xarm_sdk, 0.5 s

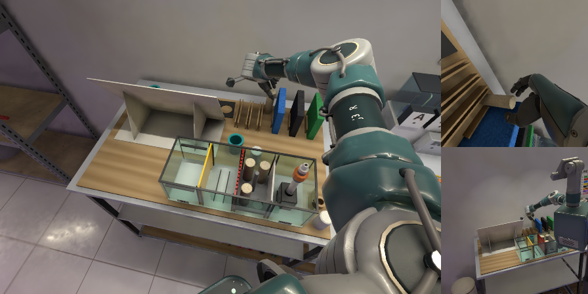R 626 -542 126, -30 -44 -85, 83 -56 0, 45, tips 15 17 124, 24 77 126, 6 76 125, -10 41 66, -21 39 60. Base. Head -28 54. Camera 118 -40 707, 51 -27 -82, -47 -88 0
arm.set_servo_cartesian([626.5, -541.9, 125.7, 179.8, 32.1, 55.7])
arm.set_gripper_position(400)
arm.move_thumb(14.8, 16.6, 124.3)
arm.move_index(24.1, 77.2, 125.7)
arm.move_middle(5.8, 76.5, 125.1)
arm.move_ring(-9.6, 40.5, 65.6)
arm.move_little(-21.3, 38.7, 59.8)
base.move(0.0, 0.0, 0.0)
head.move(-28.1, 54.4)

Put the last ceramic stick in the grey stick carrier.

arm.set_servo_cartesian([627.2, -541.3, 117.9, 179.8, 32.1, 55.7])
arm.set_gripper_position(364)
arm.move_thumb(14.8, 19.6, 124.3)
arm.move_index(24.1, 73.2, 125.7)
arm.move_middle(6.8, 74.5, 125.1)
arm.move_ring(-9.6, 40.5, 64.7)
arm.move_little(-21.1, 38.6, 59.8)
base.move(0.1, 0.1, 0.0)
